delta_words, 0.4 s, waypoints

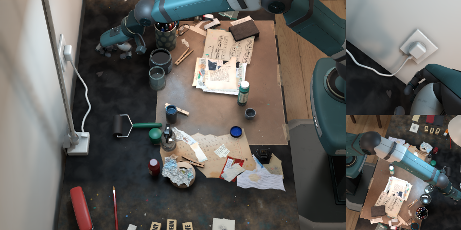R -203 1284 976, 2 100 1, -99 1 16, 15, tips 17 26 106, 17 68 108, 7 43 74. Camera 1384, -2 86 51, 100 2 0

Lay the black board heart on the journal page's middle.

R left 60 down 76 away 13 cw 1 tipleft 1 open 1t500500499i500500500m500500500
